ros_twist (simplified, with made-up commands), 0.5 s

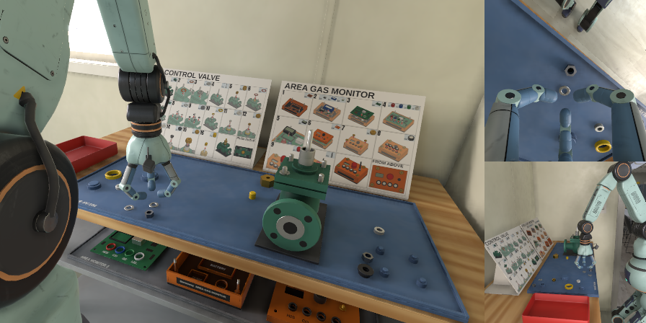R 331 126 898, -1 0 -100, -15 99 0, 28, tips 0 -22 133, 19 11 133, -19 11 133. Base. Camera -106 -242 1238, 86 30 -41, 36 -93 6

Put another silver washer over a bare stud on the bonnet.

twist: {linear: {x: 0.003, y: 0.001, z: -0.036}, angular: {x: 0.00, y: 0.00, z: 0.00}}
gripper: {position: 0.028}
thumb: {thumb_x: 0.000, thumb_y: 0.000, thumb_z: 0.000}
index: {index_x: 0.000, index_y: 0.000, index_z: 0.000}
middle: {middle_x: 0.000, middle_y: 0.000, middle_z: 0.000}
cmd_vel: {linear: {x: 0.000, y: 0.000}, angular: {z: 0.000}}
